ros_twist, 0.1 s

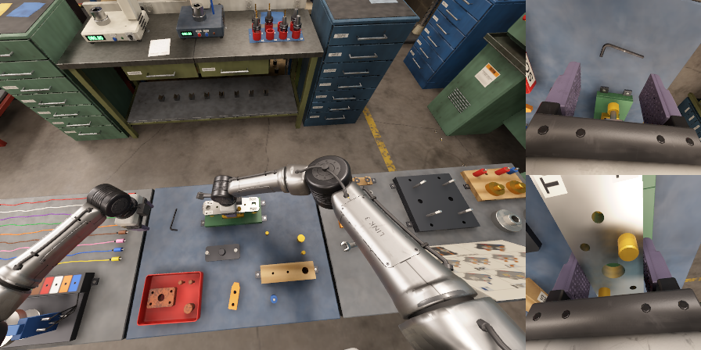R 484 64 949, 0 0 -100, 99 -11 0, 58. L 480 364 1019, 0 0 -100, 99 -11 0, 70. Base. Camera 222 -12 1690, 45 -9 -89, -19 -98 0

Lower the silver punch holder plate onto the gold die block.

right_twist: {linear: {x: -0.001, y: 0.000, z: -0.013}, angular: {x: 0.00, y: 0.00, z: 0.00}}
right_gripper: {position: 0.048}
left_twist: {linear: {x: 0.000, y: 0.000, z: 0.000}, angular: {x: 0.00, y: 0.00, z: 0.00}}
left_gripper: {position: 0.070}
cmd_vel: {linear: {x: 0.000, y: 0.000}, angular: {z: 0.00}}
